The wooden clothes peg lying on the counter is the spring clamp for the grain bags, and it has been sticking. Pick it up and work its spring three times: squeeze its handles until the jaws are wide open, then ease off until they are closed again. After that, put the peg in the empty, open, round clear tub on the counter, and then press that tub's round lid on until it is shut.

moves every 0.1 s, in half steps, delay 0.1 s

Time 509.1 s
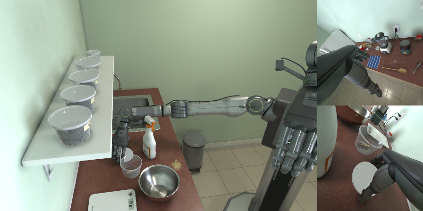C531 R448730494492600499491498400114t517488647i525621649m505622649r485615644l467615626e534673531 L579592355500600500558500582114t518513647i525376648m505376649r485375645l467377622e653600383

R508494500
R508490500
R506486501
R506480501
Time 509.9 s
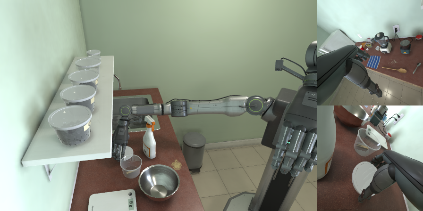C531 R448725494493600499491499400114t517488647i525621649m505621649r485615644l467615626e534670533 L579592355500600500558500582114t518513647i525376648m505376649r485375645l467377622e653600383

R506454501
R506474501
hold
hold
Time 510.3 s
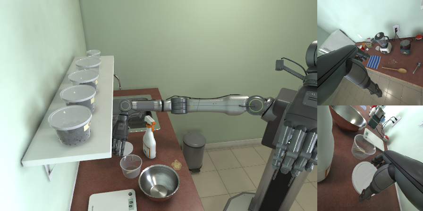C531 R449718494493600499491499400114t517488647i525621649m505621649r485615644l467615626e533668534 L579592355500600500558500582114t518513647i525376648m505376649r485375645l467377622e653600383

hold
hold
R506488501e497492484 L507490503e499488506
R506472501e497476484 L506476501e499472506
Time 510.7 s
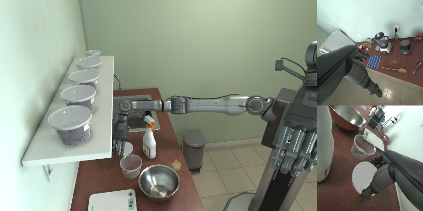C531 R449718494493600499491499400114t517488647i525621649m505621649r485615644l467615626e533668534 L579592355500600500558500582114t518513647i525376648m505376649r485375645l467377622e653600383

R506452501e497458484 L506456501e500452508
R506438501e495446487 L506440501e503434512
R507430503e495442487 L507432503e503426514
R507434503e495442487 L507436503e503430512
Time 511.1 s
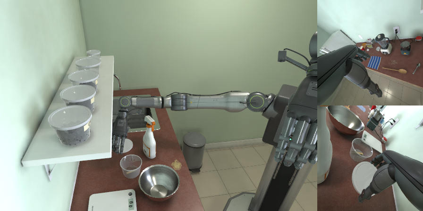C531 R449711494493600499491499400114t517488647i525621649m505621649r485615644l467615626e533662534 L579585355500600500558500582114t518513647i525376648m505376649r485375645l467377622e654593383

R506438501e495444485 L506440501e500436510
R506444501i499493502e497448484 L504446501e499444506
R506448499e497448484 L504450499e497448505
R506456501e496452482 L506460501e493462497
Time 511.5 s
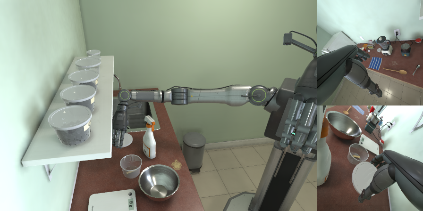C531 R449700494493600499491499400114t517488647i525621649m505621649r485615644l467615626e533652534 L579574355500600500558500582114t518513647i525376648m505376649r485375645l467377622e654582384

R506470501 L507474503
hold
R506496501
L504498501
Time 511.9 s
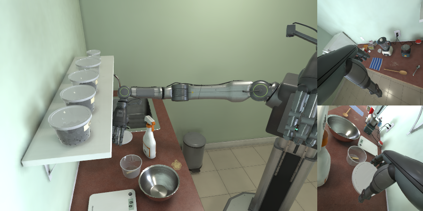C531 R449696494493600499491499400114t517488647i525621649m505621649r485615644l467615626e533646534 L579570355500600500558500582114t518513647i525376648m505376649r485375645l467377622e653578382

hold
hold
R508472498498506500500
R509454496498514502500
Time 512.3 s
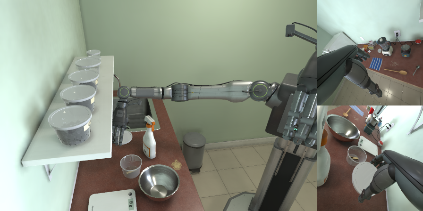C531 R449696494493600499490498400114t517488647i525621649m505621649r485615644l467615626e534646535 L579570355500600500558500582114t518513647i525376648m505376649r485375645l467377622e653578383

R510446490498524502500
R515454485498532502500
R518470478498536502500
R519480475498538502500
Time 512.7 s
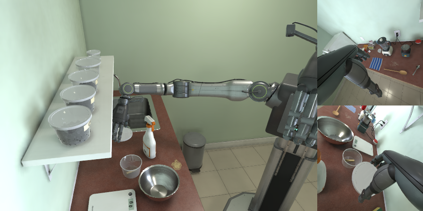C531 R449689492492600500476498403114t517488647i525621649m505621649r485615644l467615626e536644542 L579570355500600500558500582114t518513647i525376648m505376649r485375645l467377622e653578383

R519490473497538503500
R519492473497538503500
R519496473497538503500
R519496475497538503500
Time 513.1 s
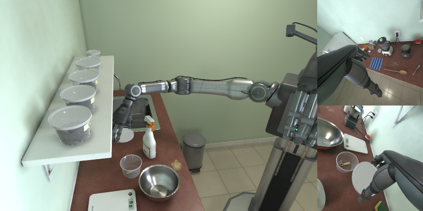C531 R452687487490600502452497412114t517488647i525621649m505621649r485615644l467615626e540641553 L579570355500600500558500582114t518513647i525376648m505376649r485375645l467377622e654578383

R519496475497538503500
R519496475497536503500
R517496476497536503500
R517498474498536502500
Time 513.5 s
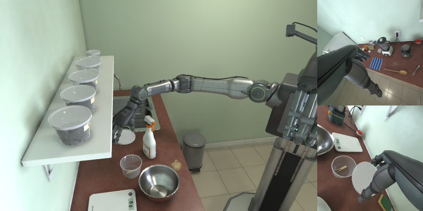C531 R455687482490599502434495425114t517488647i525621649m505621649r485615644l467615626e541641556 L579570355500600500558500582114t518513647i525376648m505376649r485375645l467377622e653578383

R517500474498538502500
R518500472498540502500
R518500472497542505500
R518498470497544505500
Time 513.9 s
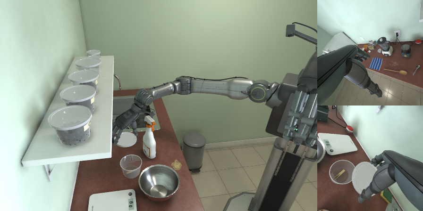C531 R457688478489599504418493443114t517488647i525621649m505621649r485615644l467615626e541645555 L579570355500600500558500582114t518513647i525376648m505376649r485375645l467377622e653578383

R516496470497546505500
R518498470498548502500
R518500470498548502500
R518500470499548504500
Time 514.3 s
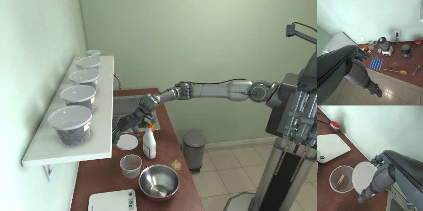C531 R459688472488599505406490468114t517488647i525621649m505621649r485615644l467615626e540653548 L579570355500600500558500582114t518513647i525376648m505376649r485375645l467377622e653578383

R518500468499546504500
R518502470499546504500
R518504468498546502500
R520510469498548502500
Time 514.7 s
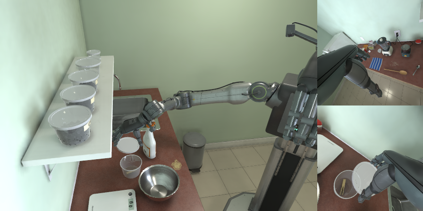C531 R461689467487599507401487496114t517488647i525621649m505621649r485615644l467615626e539663535 L579570355500600500558500582114t518513647i525376648m505376649r485375645l467377622e653578383

R520520467498548502500t499509503i500492502m501497500
R520532469500546502500
R517544474500536500500
R512550481502526500500
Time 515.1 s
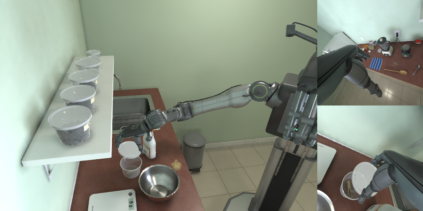C531 R464692462488599509403486521114t517487646i525620649m505621649r485615644l467615626e539672523 L579570355500600500558500582114t518513647i525376648m505376649r485375645l467377622e653578383

R509538492502514500500
hold
hold
R504498501
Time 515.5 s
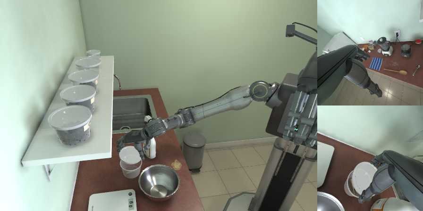C531 R465699461489599510405486529114t516487647i525621649m505621649r485615644l467615626e541678516 L579570355500600500558500582114t518513647i525376648m505376649r485375645l467377622e653578383

Rt501510503i500494501m500498500
hold
hold
hold
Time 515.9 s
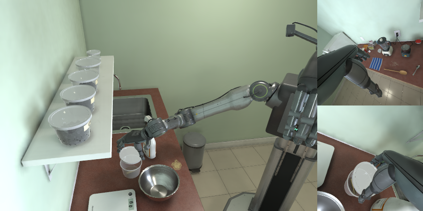C531 R465699460489599511405486529114t517488647i525621649m505621649r485615644l467615626e541678515 L579570355500600500558500582114t518513647i525376648m505376649r485375645l467377622e653578383

R500498502
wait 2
R502496500
Rt502510503i499493502
hold
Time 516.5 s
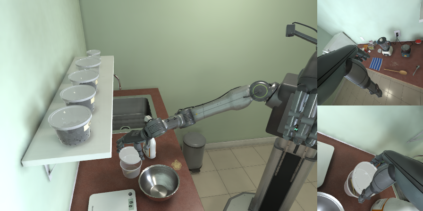C531 R464699461489599511405486529114t517488647i525621649m505621649r485615644l467615626e541678515 L579570355500600500558500582114t518513647i525376648m505376649r485375645l467377622e653578383

R504504501
R506518501500502500500
R506534501502502498500
R506544501
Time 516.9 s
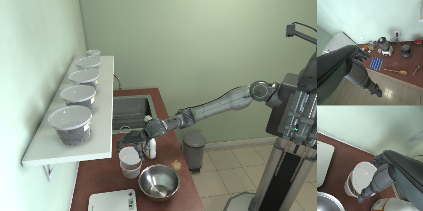C531 R464701461489599511405487529114t519488647i525621649m505621649r485615644l467615626e542680515 L579570355500600500558500582114t518513647i525376648m505376649r485375645l467377622e653578383

R506542501502500498500t499509502
R506534501
R504522501
R504514501
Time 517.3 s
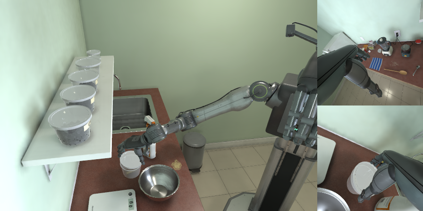C531 R465708461491599512405488530114t518488647i525621649m505621649r485615644l467615626e544683514 L579570355500600500558500582114t518513647i525376648m505376649r485375645l467377622e653578383

R504508501
R500502502
R498500502
R495498503500500498500
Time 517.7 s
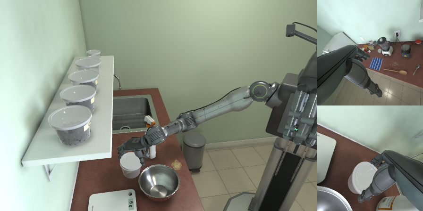C531 R465710461491599512405488530114t518488647i525621649m505621649r485615644l467615626e545684514 L579570355500600500558500582114t518513647i525376648m505376649r485375645l467377622e653578383

R495498503499500496500
R495500503498500492500
R495502503496500491500
R497504503495500487500
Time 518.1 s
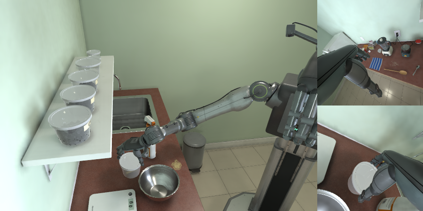C531 R463711461494599511405491530114t518488647i525621649m505621649r485615644l467615626e544682514 L579570355500600500558500582114t518513647i525376648m505376649r485375645l467377622e653578383

R497504503496500489500
R498504502496500489500
R500504502
R500500502499500496500
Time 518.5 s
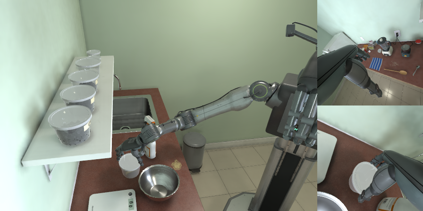C531 R463712461501600508405499530114t518488647i525621649m505621649r485615644l467615626e542680514 L579570355500600500558500582114t518513647i525376648m505376649r485375645l467377622e653578383

hold
hold
hold
R504502501
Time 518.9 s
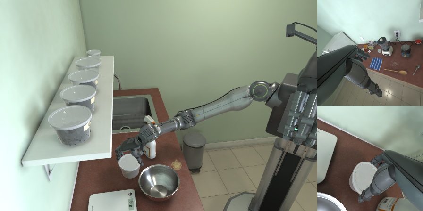C531 R462713461502600508405500530114t518488647i525621649m505621649r485615644l467615626e542680513 L579570355500600500558500582114t518513647i525376648m505376649r485375645l467377622e653578383

R504506501
R504510501
R504508501
hold
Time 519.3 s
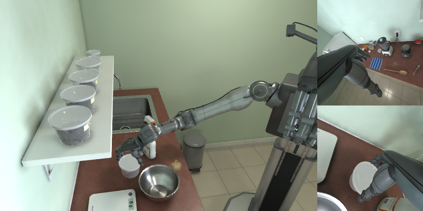C531 R462713461502600508405499530114t517487647i525621649m505621649r485615644l467615626e542680513 L579570355500600500558500582114t518513647i525376648m505376649r485375645l467377622e653578383

hold
R502496502
R502488502
R504482501
R504480501
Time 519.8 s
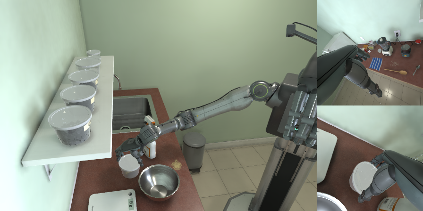C531 R462713461502600508405499530114t517488647i525621649m505621649r485615644l467615626e542680513 L579570355500600500558500582114t518513647i525376648m505376649r485375645l467377622e653578383

R504482501
hold
hold
hold
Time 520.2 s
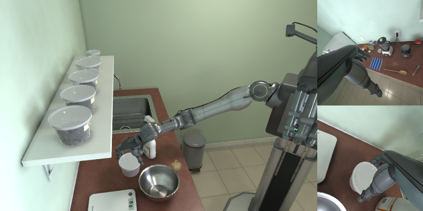C531 R463711461502600508405500530114t517488647i525621649m505621649r485615644l467615626e542679514 L579570355500600500558500582114t518513647i525376648m505376649r485375645l467377622e653578383

hold
R502500500
R504504499
R504506499
